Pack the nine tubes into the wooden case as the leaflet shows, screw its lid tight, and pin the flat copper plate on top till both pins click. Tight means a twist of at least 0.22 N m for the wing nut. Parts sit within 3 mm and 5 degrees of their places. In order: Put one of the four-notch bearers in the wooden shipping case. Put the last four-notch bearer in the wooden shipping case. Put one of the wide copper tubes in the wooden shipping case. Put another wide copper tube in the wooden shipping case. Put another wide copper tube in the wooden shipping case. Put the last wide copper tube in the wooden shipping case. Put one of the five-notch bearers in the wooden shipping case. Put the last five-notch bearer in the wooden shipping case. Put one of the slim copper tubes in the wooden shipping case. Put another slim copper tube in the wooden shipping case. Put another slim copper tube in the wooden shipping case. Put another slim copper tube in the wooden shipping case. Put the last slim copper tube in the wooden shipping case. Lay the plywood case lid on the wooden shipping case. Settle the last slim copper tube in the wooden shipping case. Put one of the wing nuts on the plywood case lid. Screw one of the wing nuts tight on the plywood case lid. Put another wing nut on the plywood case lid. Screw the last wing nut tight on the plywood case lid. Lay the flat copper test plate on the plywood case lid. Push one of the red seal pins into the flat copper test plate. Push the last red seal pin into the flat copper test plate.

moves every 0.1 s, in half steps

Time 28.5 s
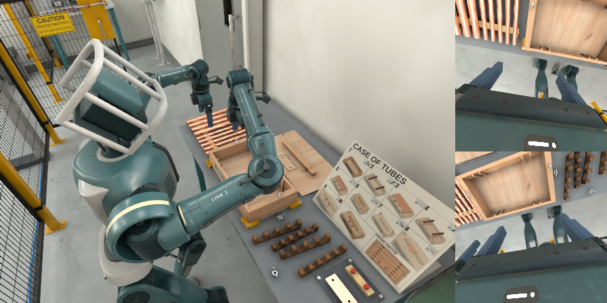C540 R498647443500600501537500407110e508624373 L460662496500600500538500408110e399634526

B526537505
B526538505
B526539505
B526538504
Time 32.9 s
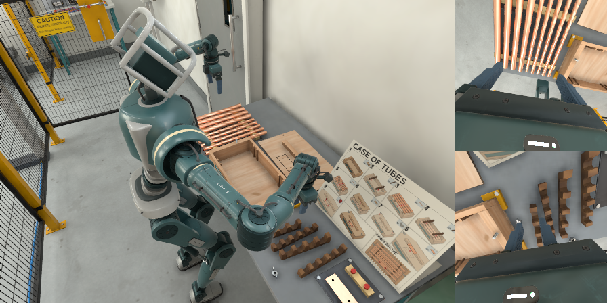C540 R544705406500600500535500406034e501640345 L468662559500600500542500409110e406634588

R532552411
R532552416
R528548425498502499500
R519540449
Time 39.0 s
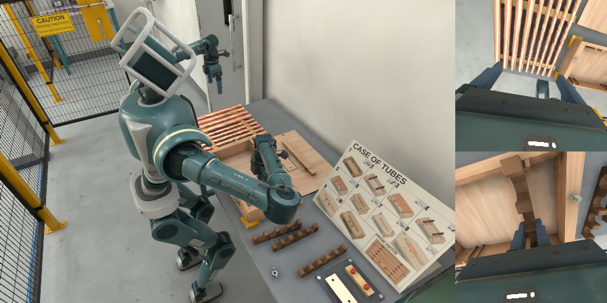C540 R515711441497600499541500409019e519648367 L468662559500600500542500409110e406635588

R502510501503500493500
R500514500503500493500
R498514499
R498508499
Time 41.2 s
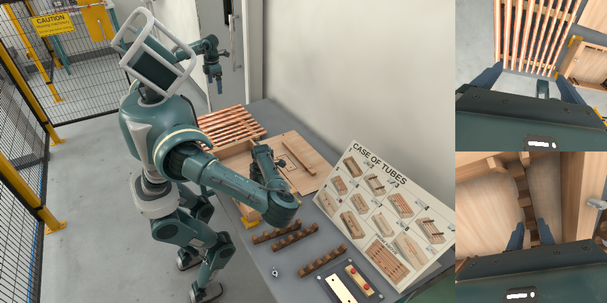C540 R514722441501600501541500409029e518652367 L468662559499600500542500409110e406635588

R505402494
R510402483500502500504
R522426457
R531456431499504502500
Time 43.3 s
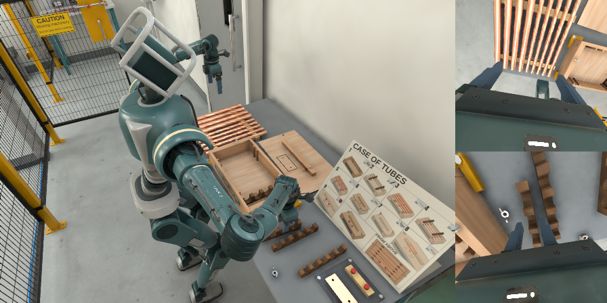C540 R529722399500600500532500405033e492640339 L468662559500600500542500409110e406635588

R475538491502502501500
R475540491
R483534494
R492524499
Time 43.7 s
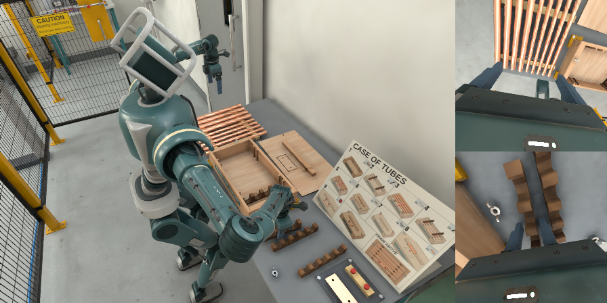C540 R525730397500600500531500405033e491641339 L468662559500600500542500409110e406635588

R498512499
hold
R500500500
R500500500500500500476
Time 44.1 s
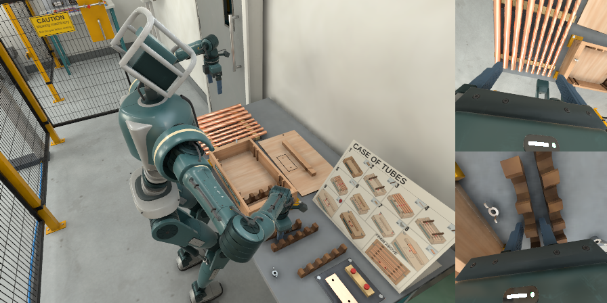C540 R525731397500600500531500405032e492641339 L468662559500600500542500409110e406635588

hold
hold
hold
hold
hold
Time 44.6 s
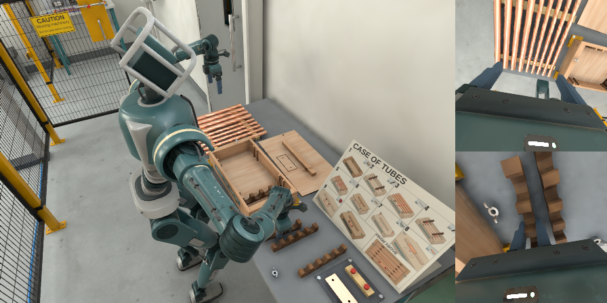C540 R525731397500600500532500405020e492641339 L468662559500600500542500409110e406635588

R500480500
R500456500
R500430504
R501410512
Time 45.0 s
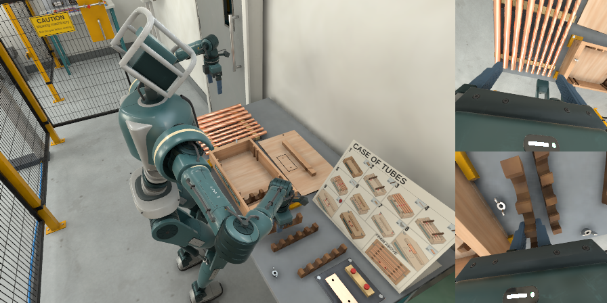C540 R525720398500600501531500405019e489639338 L468662559500600500542500409110e406635588

R499402526
R498406543497498501500
R497432569
R496458591500498500500e576514545
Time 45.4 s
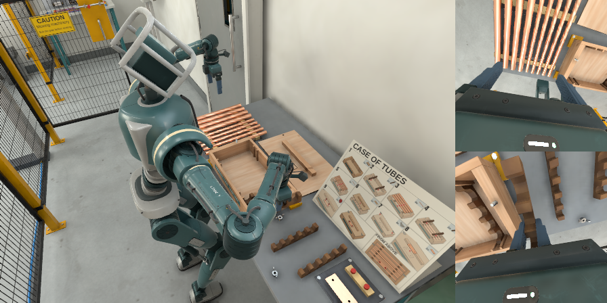C540 R524702409500600500532500405019e493639340 L468662559500600500542500409110e406635588

R489482602500496500500e586514561
R483496606e588516573
R474506605500496500500e582520581
R470506605503496499500e574518588
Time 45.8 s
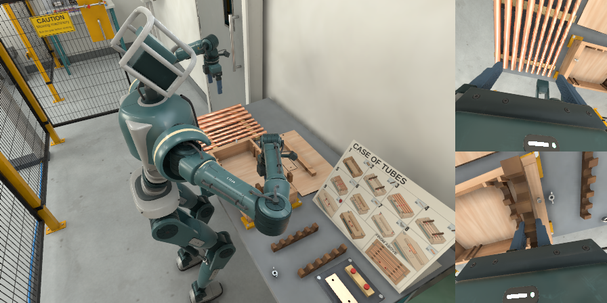C540 R519701432500600499535499406019e511642356 L468662559499600500542500409110e406635588

R465504602e566516596
R461502601502498501500
R457502599502496501500
R454502598501496498500
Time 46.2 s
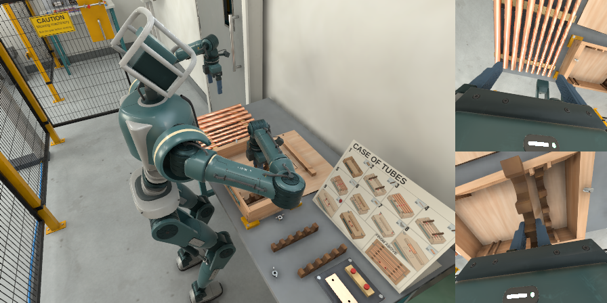C540 R511702454501600500537500407019e524646378 L468662559499600500542500409110e406635588

R452502597501496498500
R451502599502496501500
R452502597502496501500e512508615
R452504597e503504615
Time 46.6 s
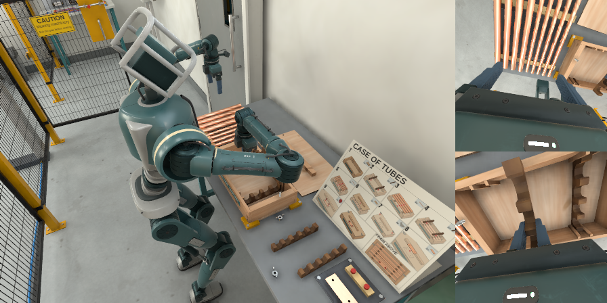C540 R500703476501600500540500408019e529649404 L468662559499600500542501409110e406635588

R454504591503498499500
R458506582503496499500
R471512555
R485518528
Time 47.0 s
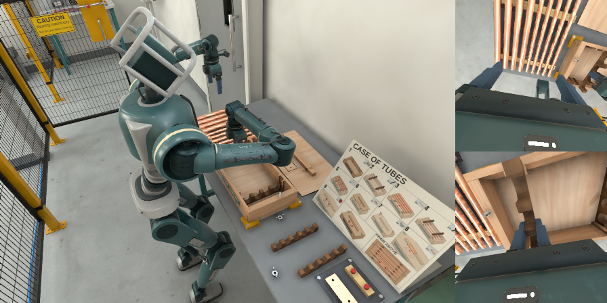C540 R492705491501600501541500409019e527651424 L468662559499600500542500409110e406635588

R495512511
hold
R500500500
hold
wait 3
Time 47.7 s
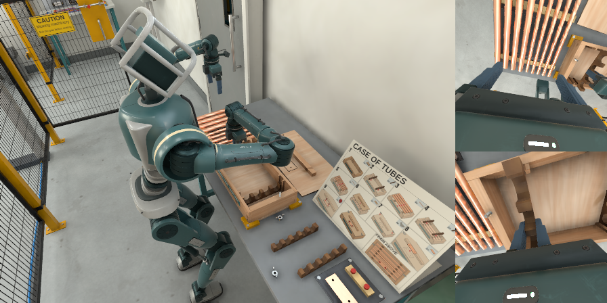C540 R492706492501600501541501409019e526652425 L468662559500600500542500409110e406635588

R500506500498500505500
R497514501493500510500
R497516501494500508500
R499514502498500504500
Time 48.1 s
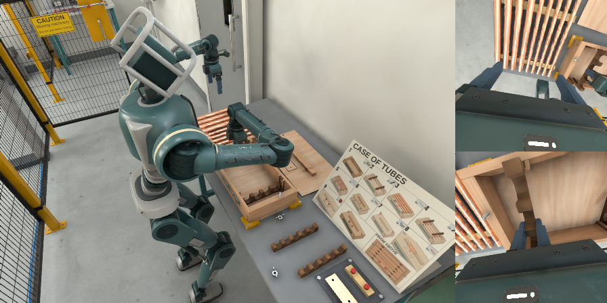C540 R492708492496600498541500409019e526654425 L468662559499600500542500409110e406635588

R504510502
R505508502
R504508502502500496500
R502510501503500493500
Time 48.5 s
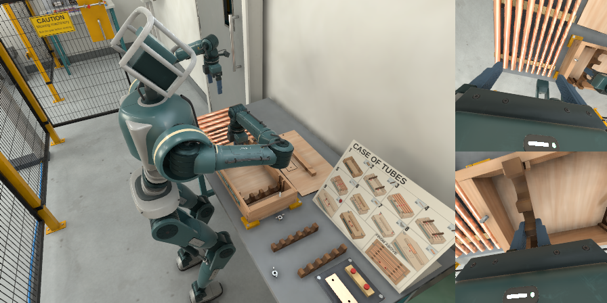C540 R492711492497600498541500409019e526655425 L468662559500600500542500409110e406635588

R502514501503500493500
R500516500
R500512500
R500504500500500500500
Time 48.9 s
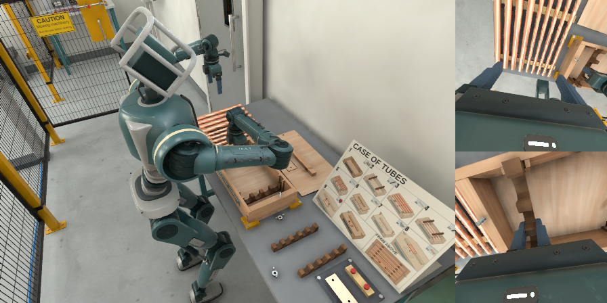C540 R492713492500600500541500409019e525656425 L468662559500600500542500409110e406635588

hold
hold
R500518500
R500538500
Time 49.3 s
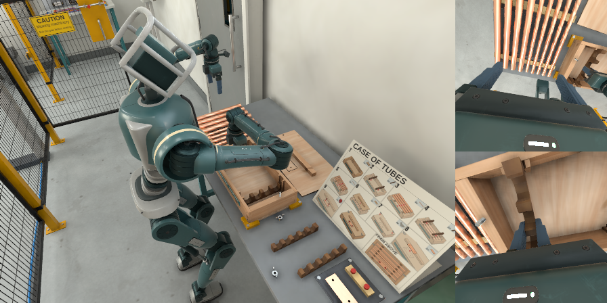C540 R492715492501600500541500409019e525657425 L468662559500600500542500409110e406635588

R498552499
R498554499e494522499
R500544500e496516500
R500532500500500500511e496512498
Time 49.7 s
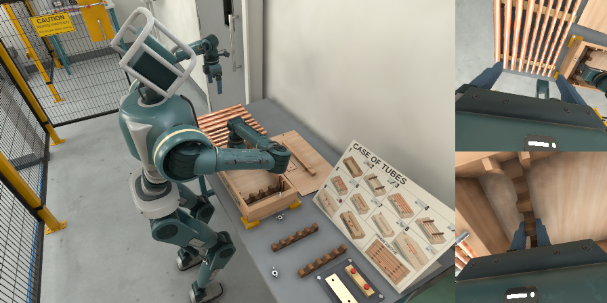C540 R492726492501600500541500409019e524662425 L468662559499600500542500409110e406635588

R498516499
R500506500
hold
R500496500 L500502500500500500460
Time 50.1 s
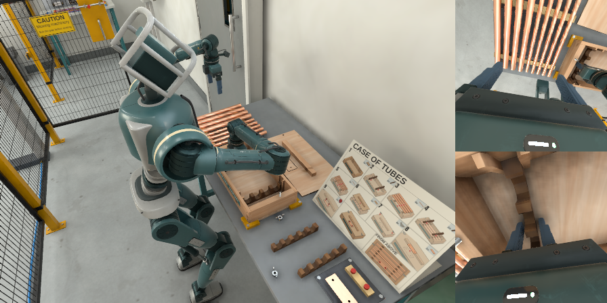C540 R492728492501600500541500409030e523662425 L468662559500600500542500409110e406635588

R500478500 L505514504500500500460
R500456500 L511532509500500500460
R503430499 L519552517500500500460
R503408497 L523568521500500500460e493514501
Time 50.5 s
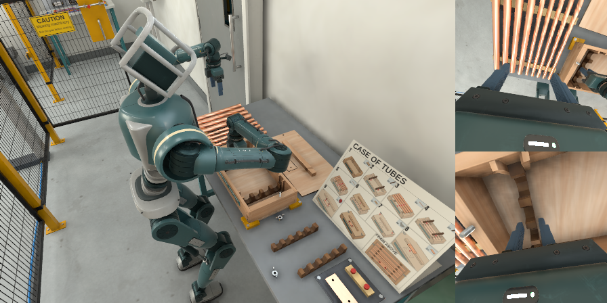C540 R492719492501600500541500409030e525658425 L470669561499600500542501409081e406637588

R508396486 L529578524498500499460
R512396473 L530582525498502499462
R521408454e518446455 L530584525
R531420437 L530586525
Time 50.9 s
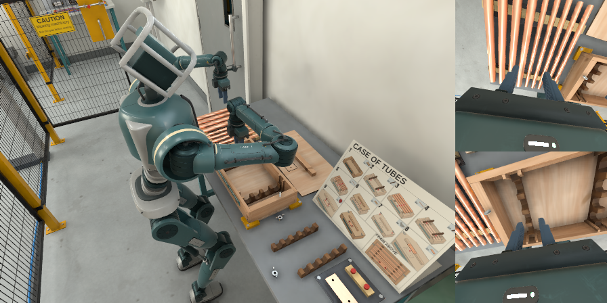C540 R495697486501600500541500409030e529647419 L476686567499600500542500409045e406642588

R538442421 L529578524
R543462410 L524568520
R546482402 L515552511
R545496400 L507534503
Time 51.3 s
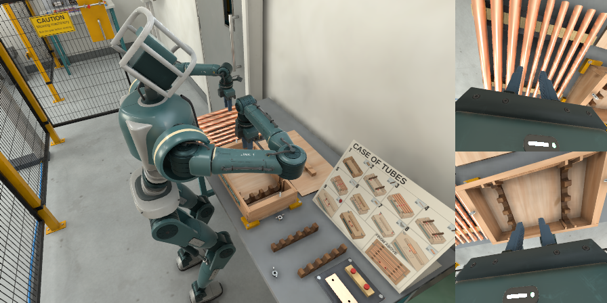C540 R502687470501600501541500409030e530642397 L481701571499600500542500409034e409646587

R544502397 L502518501
R544502397
R544502397
R544504399
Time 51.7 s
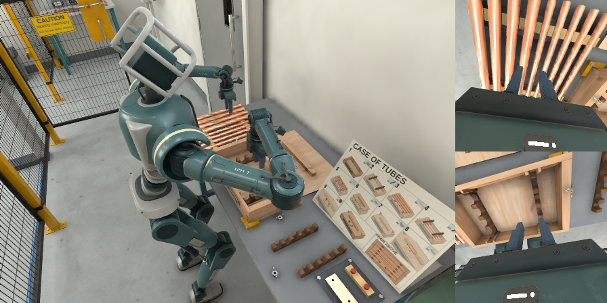C540 R512687448500600501541501409030e521642370 L481704571500600500542500409034e409647587

R544504399497498501500
R544504399
R544504399
R544502397
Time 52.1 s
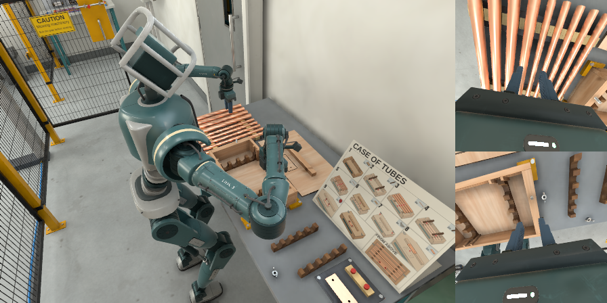C540 R523688423500600500542500409030e506640350 L481704571500600500542500409034e409647587

R544502397500500500500
R544504399
R541504404
R537504414
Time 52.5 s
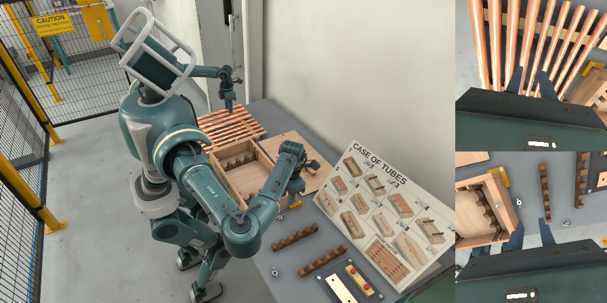C540 R533689401500600500542501409030e491637339 L481704571500600500542500409034e409647587

R528502434
R518500455
R508500477
hold
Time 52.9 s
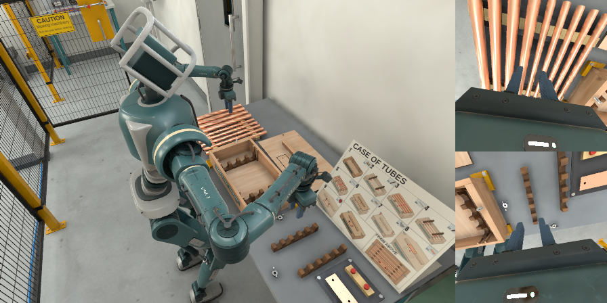C540 R537689390500600500542500409030e485635336 L481704571500600500542500409034e409647587

hold
hold
L489510500
L477524498500498500500
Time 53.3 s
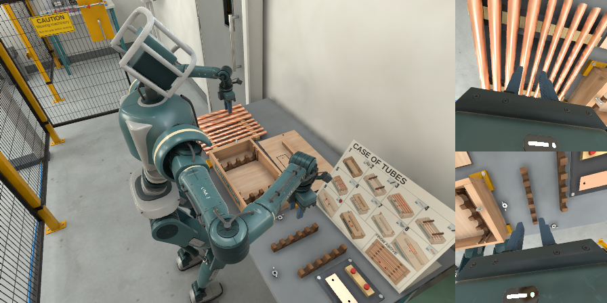C540 R537689390500600500542500409030e485635336 L479705571500600500542500409034e408647587

L461538500
L453550501500498500500
L459564499500498500500
L471572500
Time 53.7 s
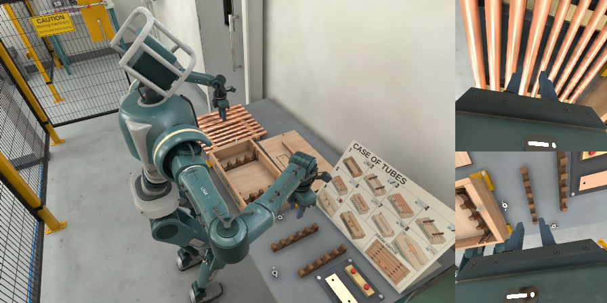C540 R537689390500600500542500409030e485635336 L471717571499600501543501410034e401648587

L485564500
L496548500
L501534498
L501522498
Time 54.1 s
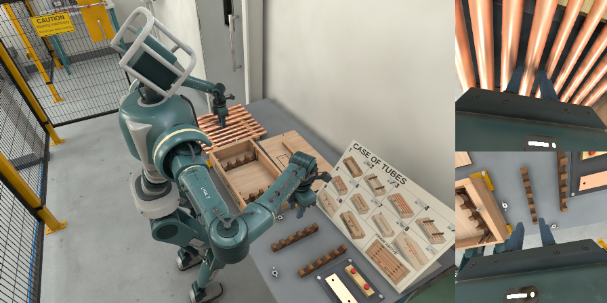C540 R537689390500600500542500409030e485635336 L469727571499600501543501410034e400651586

L500512500
hold
hold
L501500498500500500484
